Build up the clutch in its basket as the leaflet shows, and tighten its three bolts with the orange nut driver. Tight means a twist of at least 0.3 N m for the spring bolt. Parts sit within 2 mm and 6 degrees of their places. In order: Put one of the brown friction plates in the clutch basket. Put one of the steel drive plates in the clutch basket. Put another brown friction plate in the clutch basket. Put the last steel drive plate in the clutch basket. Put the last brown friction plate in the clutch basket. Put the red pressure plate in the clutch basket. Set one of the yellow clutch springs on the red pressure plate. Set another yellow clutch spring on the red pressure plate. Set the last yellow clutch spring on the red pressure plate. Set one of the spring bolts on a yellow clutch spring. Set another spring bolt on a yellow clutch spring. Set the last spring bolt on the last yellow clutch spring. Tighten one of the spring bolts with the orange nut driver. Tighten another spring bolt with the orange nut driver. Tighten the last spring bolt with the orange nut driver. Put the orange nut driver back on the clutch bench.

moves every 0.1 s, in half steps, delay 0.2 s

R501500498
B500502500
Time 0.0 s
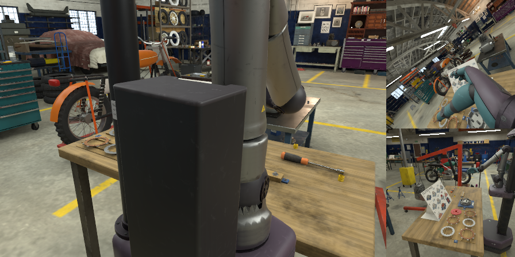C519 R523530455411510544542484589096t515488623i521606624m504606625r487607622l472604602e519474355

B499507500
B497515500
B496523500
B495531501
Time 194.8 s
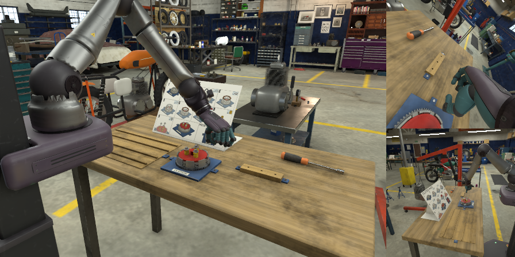C519 R527593469502600499585498447016t517525606i517569607m506544574r490540566l479539559e448472475

B496435500
B496439500
B497444500
B497449500
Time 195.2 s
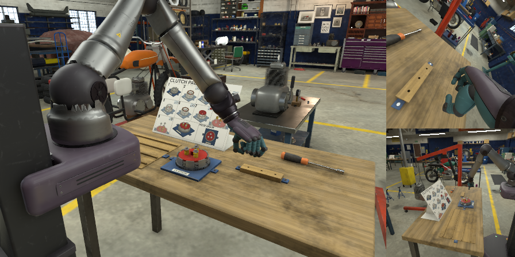C519 R549593449502600499585498447016t517525606i517569607m506544574r490540566l479539559e469472456

B498457499
B498466499
B498476500
B499487501
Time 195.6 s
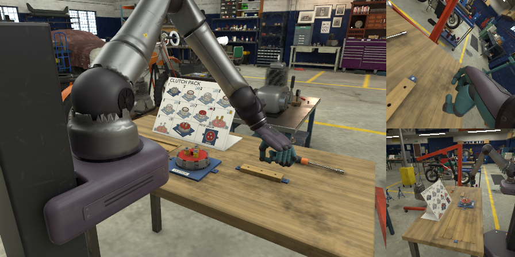C519 R567593434502600499585498447016t517525606i517569607m506544574r490540566l479539559e486472440

hold
hold
hold
hold
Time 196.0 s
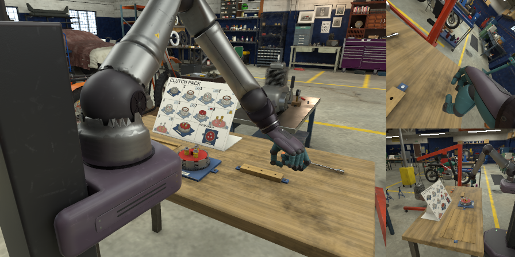C519 R572593429502600499585498447016t517525606i517569607m506544574r490540566l479539559e491472436

hold
Rt500500501i500500502
Rt500496507i499506509m500500508
Rt501484515i501519516m499508528
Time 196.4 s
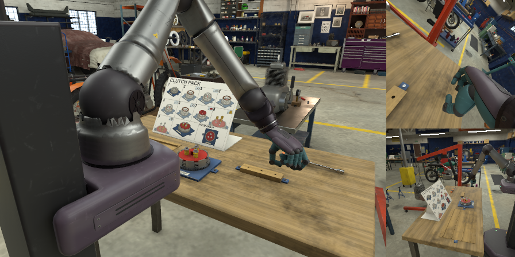C519 R571593430502600499585498447016t517525606i517569607m506544574r490540566l479539559e491472436

Rt500472516i503530514m499535546
Rt500469509i504528506m500557540
Rt498480502i505516500m501546521
Rt498491499i504506499m501528503
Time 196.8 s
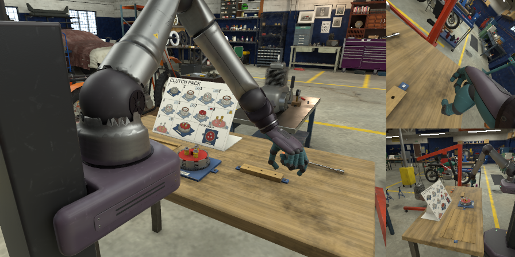C519 R571593430502600499585498447047t518509622i518590624m505552605r490540566l479539559e491472436

Rt498497499m501513499
hold
Rm500504500
Rt500499500
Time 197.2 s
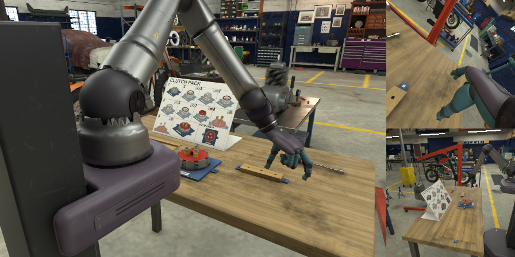C519 R571593430502600499585498447096t516489623i523606624m506602625r490540566l479539559e491472436

hold
hold
R507498512498490501500t500507501i500490501m500492500
R514498529494478505500t500513501i500484501m500488500
R529498559488460507500t500515501i500486501m500488500
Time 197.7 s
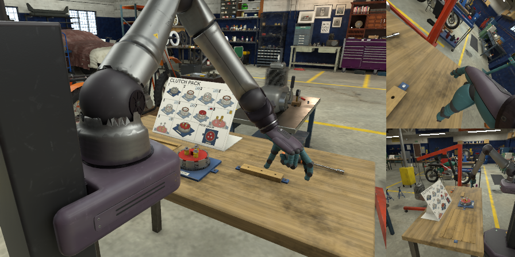C519 R571593430502600499585498447096t515488623i523606624m506607625r490540566l479539559e491472436

R543498581481444507500i501487500m500488500
R553496603477430506500i500487500m500488500
R556494615474420505500i500489500m500488500
R558496621472416502500t499502498i500495500m500490500
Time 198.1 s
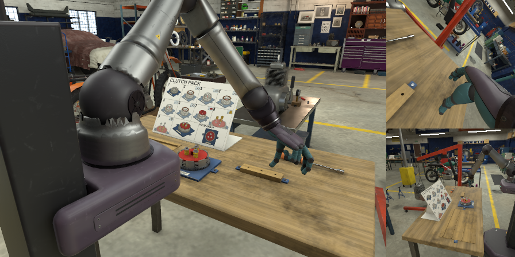C519 R575593437500600494593498463073t515503626i523588625m506592625r490540566l479539559e494473435

R557500623473414500500t500509499i500498500m500495500
R557508623472414496500t500503500m500499500
R555516623473414494500t500504500i500497500m500497500r500500499e557554504
R555524623474414490500t500505500i500499500m500499500r499500500e556564508
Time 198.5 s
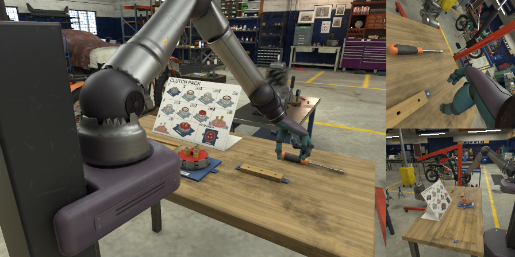C519 R584592456503598479600499507056t515508624i524578625m506579625r490540566l479539559e501477435

R554530620475416486500m500499500e556572508
R553532616478418483500t500501500e552576507
R547532608480422482500t500504500i500498500m500497500r500500499
R539526587486436483500t500502500i500501500m500501500r501500500
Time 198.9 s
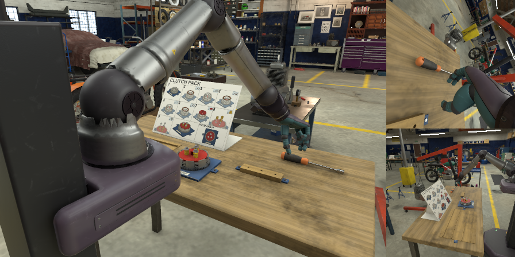C519 R594595475519593469585500552048t515514624i524577625m506578625r490540566l478539559e510486436

R529518565491452487500m500501500
R518510539496470493500r500500501
hold
hold
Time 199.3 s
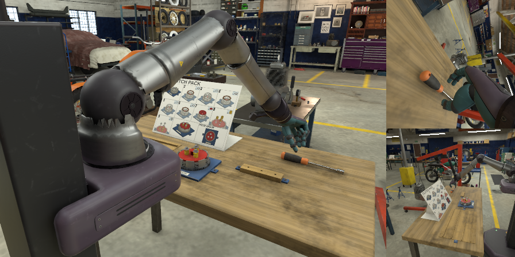C519 R602600490538587470561500580046t515516624i524577625m506578625r490540566l478539559e517496436

hold
hold
hold
hold
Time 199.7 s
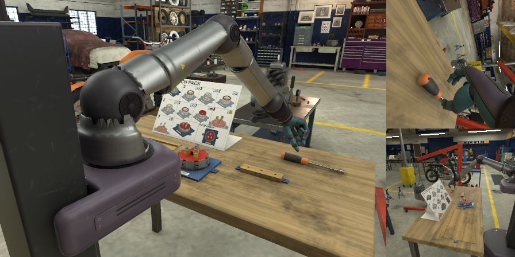C519 R604600493542587473555500584047t515516624i524578625m506578625r490540566l478539559e519498435

hold
R496500499
hold
hold
R499498498
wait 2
R499506498
R496516499
R496532501
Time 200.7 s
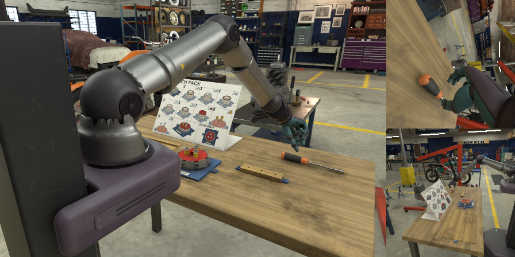C519 R603601493542587473555500584047t515516624i524578625m506578625r490540566l478539559e519498436

R495544503501502498500
R496550501
R496548501
R498540501
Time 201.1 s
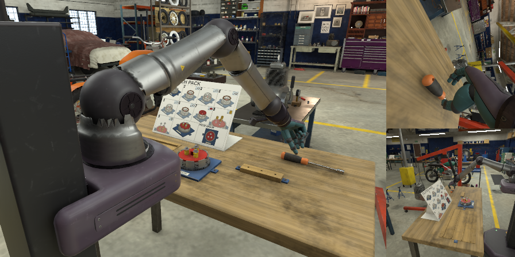C519 R603605493542587473555500583047t515516624i524578625m506578625r490540566l478539559e518501437

R498532499
R499524498
R501516498
hold
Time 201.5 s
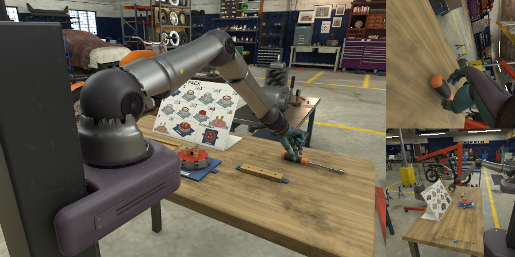C519 R602612494542587472556500583047t515516624i524578625m506578625r490540566l478539559e517507440

R499504498
hold
Rt500505500i500495500m500495500
hold
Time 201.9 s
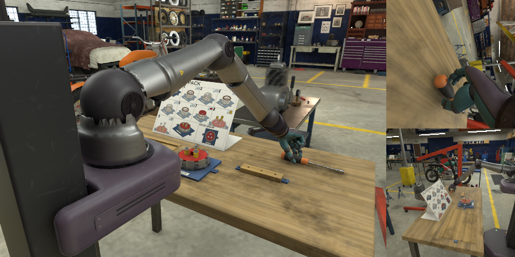C519 R603614494542586472556499583047t515516624i524578625m506578625r490540566l478539559e517509441

Rt500505500i500495500m500495500
Rt500504500i500495500m500495500
Rt500504500i500495500m500495500
Rt500504500i500495500m500495500
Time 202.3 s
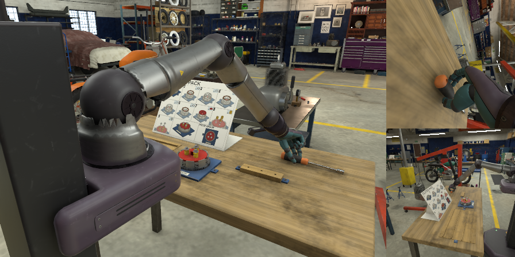C519 R603614494542586472556499583036t515521624i524572625m506573625r490540566l478539559e516509441

Rt500504500i500495500m500495500
Rt500499500i500495500m500495500
Rt500503499i500499499m500499499r500500499
Rt500509498i500498499m500498499r500500497l501500498
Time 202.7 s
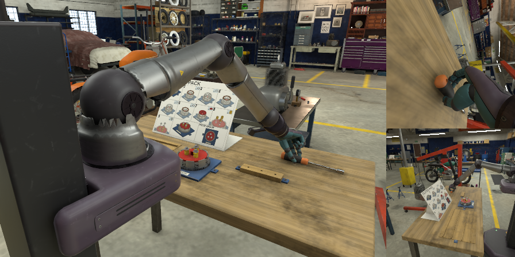C519 R603614494542586472556499583028t515524625i524567626m506567626r490540566l478539559e516509441

Rm500499499
Ri499497499m500497499r500500497l501500497
Rr500500497
Rt501507499r500500497l500500498
Rr500500497l500500498
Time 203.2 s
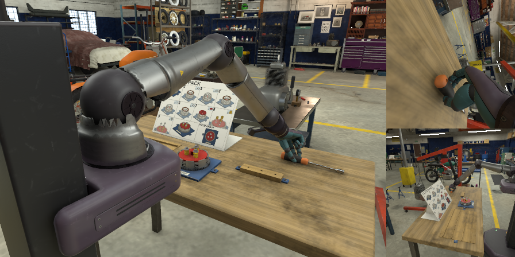C519 R603614494542586472556499583027t515525624i524567625m506567625r490540563l479539556e516509441

hold
Rr500501498l500501498
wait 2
R501486496r500501499l500501499
R501470496
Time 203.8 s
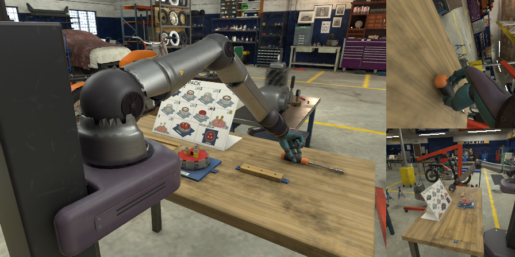C519 R603614494542586472556499583027t515525624i523567625m506567625r490540559l479540553e516509441

R506446493
R512428489r499501499
R520412483
R527406479
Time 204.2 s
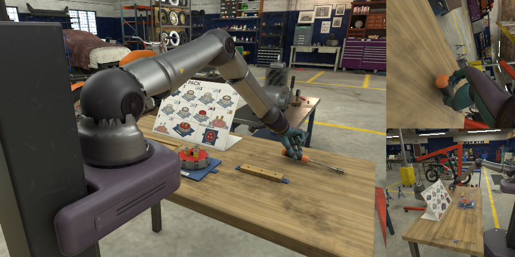C519 R603609494542586472556499583027t516525624i523567625m506567625r490541558l478541552e517506440

R535404475
R543406469
R548412464
R551422461
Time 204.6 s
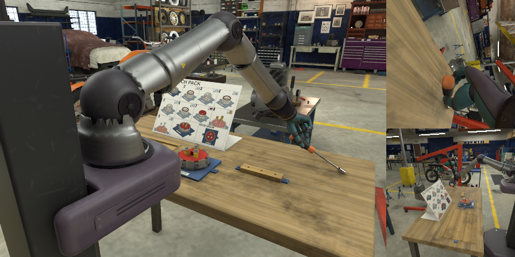C519 R608595490542586473556499583027t516525624i523567625m506567625r490542557l478541552e520496433

R551434463
R546446466
R537462473e533496458
R527472481
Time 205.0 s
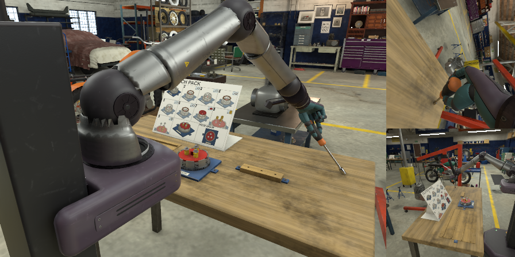C519 R616583485542586472556499583026t516525624i523567625m506566625r490542557l478541552e526490424

R516484488
hold
R501496496
hold
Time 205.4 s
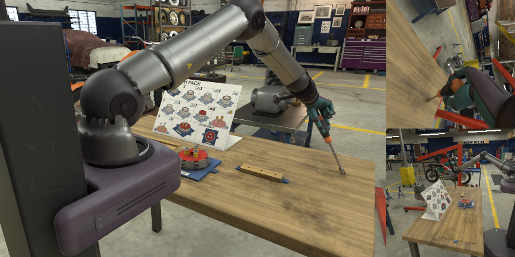C519 R620579482542587473556499583026t516525624i523567625m506566625r490542557l478541552e530489418

hold
Rt500512497i500493499m500495498
R499496498t500520494i499490498m500492497
R499490498t501522493i499489497m499491496r500501499
R499482498t501522493i498488497m499490496l500500499
R499470498
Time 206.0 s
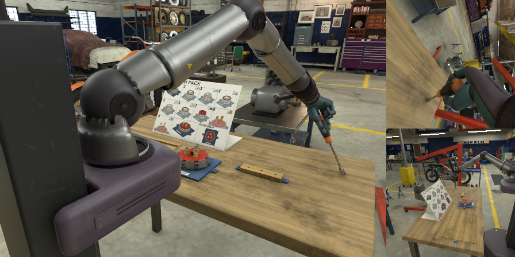C519 R620579482542587473556499583025t515526624i524567625m506566625r490542557l478541552e530489418

R497460495501500502500i498487497
R495452490505500510500
R491448481509500517500
R488446471517500526500
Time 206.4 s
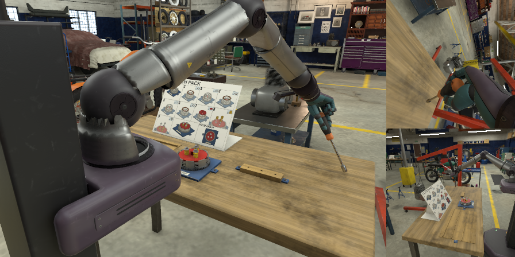C519 R620575482542587473556499583024t515527624i524566625m506565625r490543557l478541551e530487416

R484446464521500533500
R481446459524500538500
R481446459525500541500
R479448458527500541500
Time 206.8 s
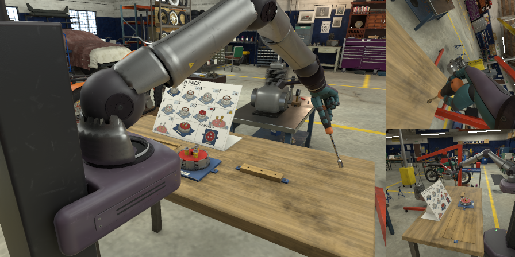C519 R618568478531593479556500583024t515527624i524566626m506565625r490543557l478541551e534482405

R479450458527498541500
R481452459528498540500t503522493r500501499
R482454461527498537500
R485462466520500531500
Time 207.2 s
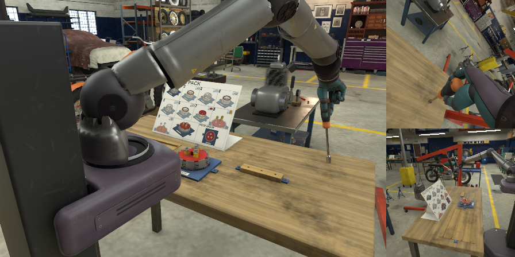C519 R614560472510599493556500583024t514527624i524566626m506565625r490543557l478541551e539482389

R488470476516500523500
R492480485
hold
hold
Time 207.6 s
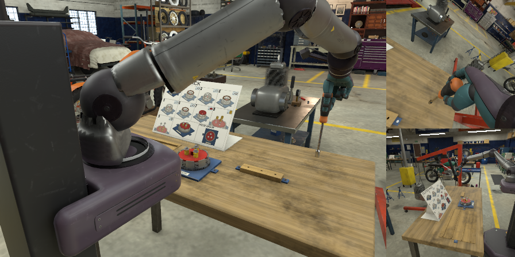C519 R611555468492600506556500583024t515527624i524566626m506565625r490543556l478541551e541484379

hold
hold
R485496500500492500500t503520494m500492497
R472496504500480500500t503519494i498488496
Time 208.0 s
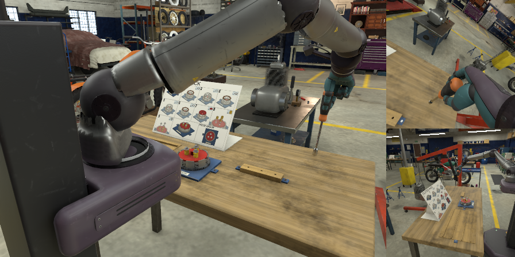C519 R611553467489599508556499583024t515527624i524566626m506565625r490543556l478541551e542484377

R452494509502464501500t503518495
R431492513502448501500i499489497m500493498
R416488517502436499500
R406486520502428499500t502518495m500494498e515532490
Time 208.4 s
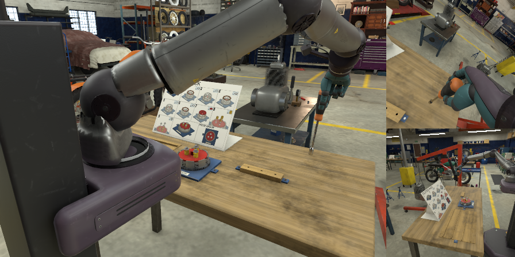C519 R606553468488599507545499589024t515526624i523566625m506565625r490543556l478541551e542485376

R402486521502424499500t502517495
R400486521502422499500
R400486521502420499500
R398486520502420501500
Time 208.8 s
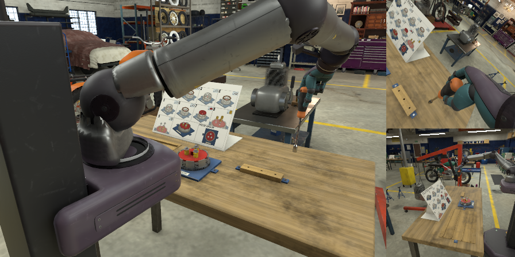C519 R592551471487599503508498600024t515526624i524566626m506565625r490543556l478541551e544488374

R398490520502422501500
R400490521504422501500
R400494521504422501500
R398496520504422501500
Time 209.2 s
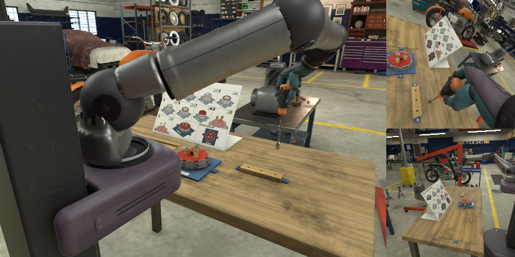C519 R577550475488599498465497594024t515526624i524566626m506565625r490543556l478541551e546492378

R398498520502422501500
R398498520502422501500
R398498520501422502500e491524574
R400498521501422502500e487524578
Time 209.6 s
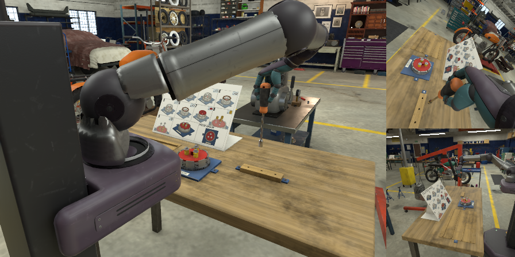C519 R561549478489599495429496570024t515526624i524566626m506565625r490543556l478541551e546495386

R400498521501422502500
R400500521501422502500
R398500520501422502500
R399500518501422502500
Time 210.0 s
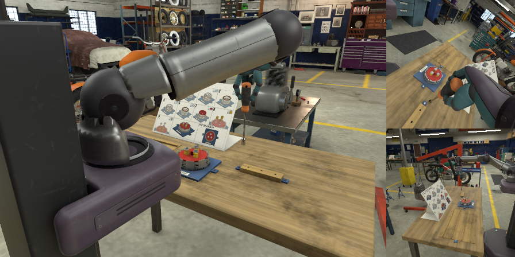C519 R545550482491599492406495534024t515526624i524566626m506565625r490543556l478541551e544498397

R399498518502422501500
R399498518501424502500
R403500517499426502500
R408500516499428502500
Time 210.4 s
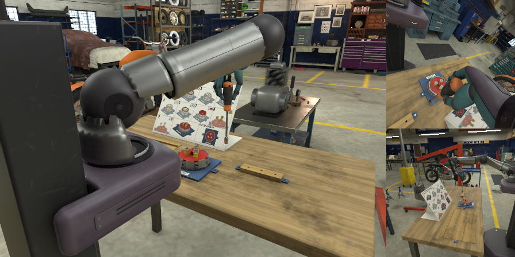C519 R530550486495599490401494491024t515526624i524566626m506565625r490543556l478541551e540499410

R421502514499436502500
R432504511499448502500e449490558
R448506507499460502500e451480546
R457506506500468500500e454472536
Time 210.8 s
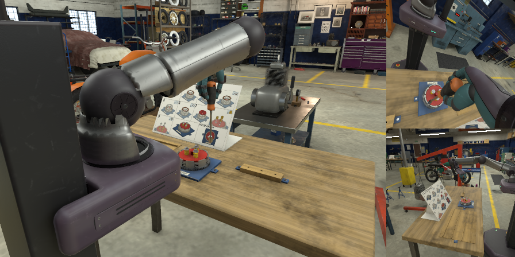C519 R516550489498599488411493455024t515526624i524566626m506565625r490543556l478541551e532500422

R463506506502472501500e457474533
R465508504502472501500e457476531
R467508505500474500500e456478529
R470508504500476500500e459480527
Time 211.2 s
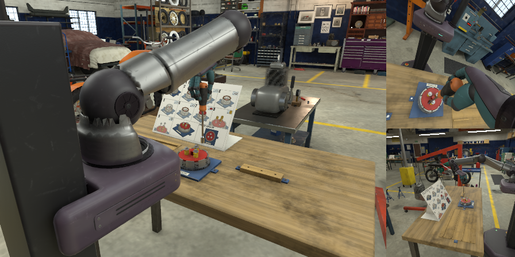C519 R509552490500599488421492439024t515526624i524566626m506565625r490543556l478541551e525496428

R475504501500480500500e467484521
R482502499500486500500e475490515
Re485496510
R497500497
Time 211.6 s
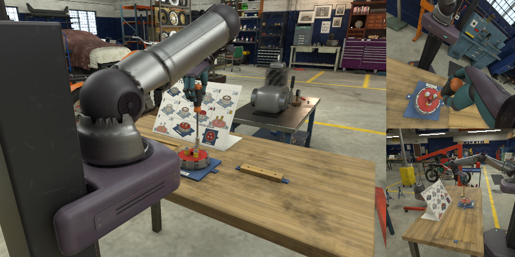C519 R504553492501599488430492429024t515526624i524566626m506565625r490543556l478541551e519492433

hold
hold
hold
hold
R501500496502498501500
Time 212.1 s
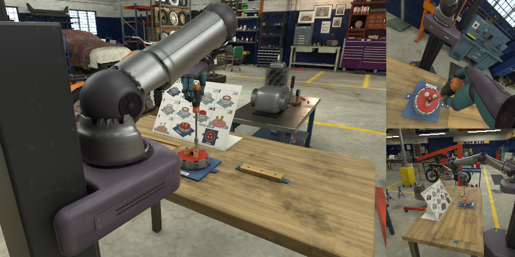C519 R503554492502599488431492428024t515526624i524566626m506565625r490543556l478541551e517491434

R501502496
R501504496503498503500
R501504496
R502506494
R501506496
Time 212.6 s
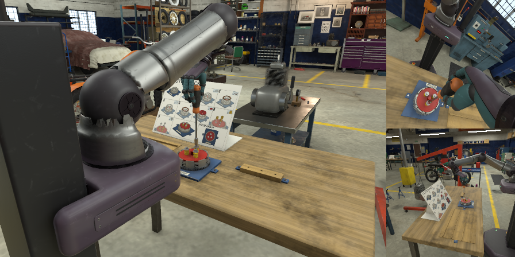C519 R503554492501599489432492427024t515526624i524566626m506565625r490543556l478541551e517491433

R501506496
R501504496
R501498496
Rt502516496i498488496m500494498
hold
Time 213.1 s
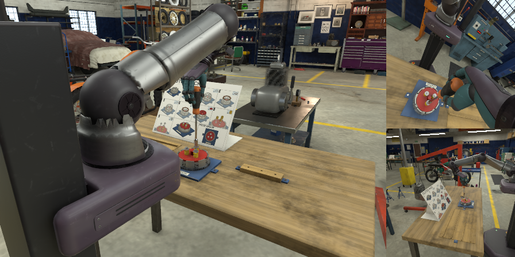C519 R503555491500599489432492427024t515526624i524566625m506565625r490543556l478541551e518492433

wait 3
R499498498
R499496498
R499494498
R499492496502502499500
R500492494
R500494494503502497500
hold
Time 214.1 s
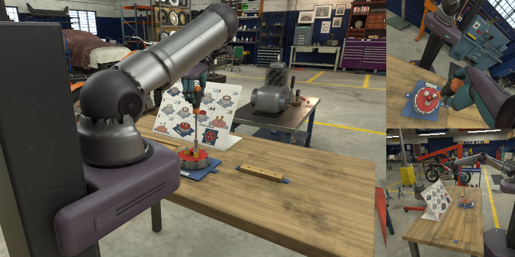C519 R503555492500599490432493427024t515526624i524566625m506565625r490543556l478541551e518491433

R501500496
R501502496
R501504496
hold
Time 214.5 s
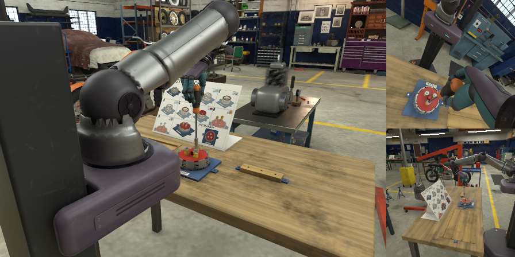C519 R503554491502600491431494427024t515526624i524566625m506565625r490543556l478541551e518490432

R501502496500520500500
R502500499500552500500
R502500499500580500500
R505500497499596502500
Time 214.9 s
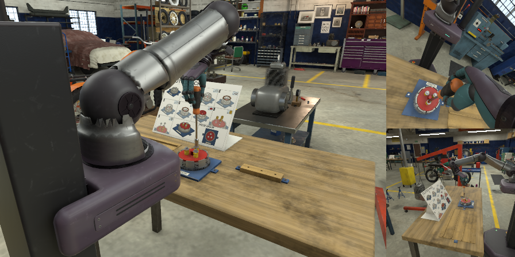C519 R503555491502600491430494429024t515526624i524566625m506565625r490543556l478541551e518490432

R505500497501602502500
R505500497501604502500
R503498497502606501500
R503498497499606502500
